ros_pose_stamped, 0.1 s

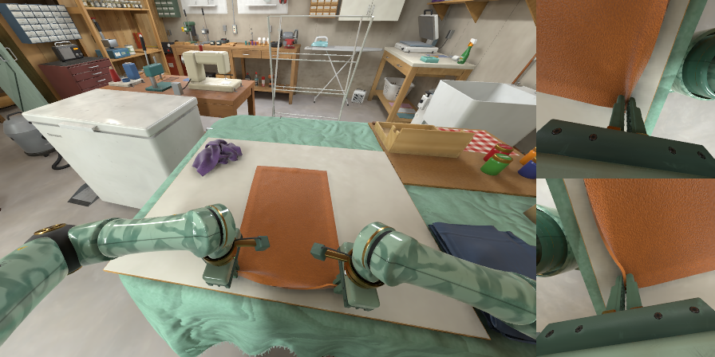R 357 -134 817, 7 7 -99, 100 1 8, 5. L 357 123 818, 7 -6 -100, -100 0 -7, 6. Base. Head 8 42. Camera 181 12 1300, 74 10 -67, 14 -99 0
right_pose: {position: {x: 0.3570, y: -0.1337, z: 0.8172}, orientation: {x: 0.701, y: 0.711, z: 0.052, w: 0.000}}
right_gripper: {position: 0.0051}
left_pose: {position: {x: 0.3567, y: 0.1231, z: 0.8179}, orientation: {x: -0.705, y: 0.708, z: -0.046, w: 0.001}}
left_gripper: {position: 0.0060}
base: {forward: 0.0000, left: 0.0000, turn_left: 0.000}
head: {pan: 0.140, tilt: 0.732}

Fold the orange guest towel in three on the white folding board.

right_pose: {position: {x: 0.3589, y: -0.1335, z: 0.8157}, orientation: {x: 0.701, y: 0.711, z: 0.053, w: 0.001}}
right_gripper: {position: 0.0065}
left_pose: {position: {x: 0.3584, y: 0.1234, z: 0.8158}, orientation: {x: -0.705, y: 0.708, z: -0.046, w: 0.002}}
left_gripper: {position: 0.0073}
base: {forward: 0.0001, left: 0.0000, turn_left: 0.000}
head: {pan: 0.139, tilt: 0.731}
